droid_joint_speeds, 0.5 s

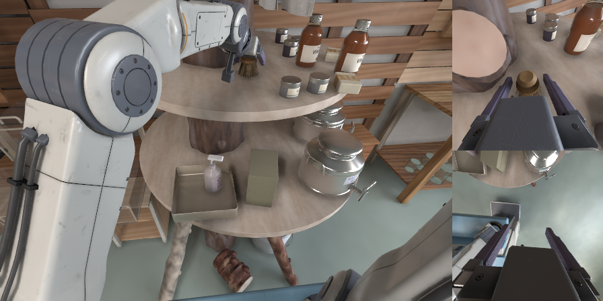R joints 50 -2 69 0 113 -50, 461 -398 522, 0 0 -100, 0 -100 0, 80. L joints -29 30 68 -7 26 8, 888 -143 420, 75 -36 -55, -43 -90 0, 68. Torso joints 868. Camera 244 -9 637, 75 -8 -66, -10 -99 0

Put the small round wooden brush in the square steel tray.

[0.00, 0.00, 0.00, 0.00, 0.00, 0.00, 0.00, 0.00, -0.09, 0.07, 0.03, 0.02, -0.04, 0.54, 0.000]
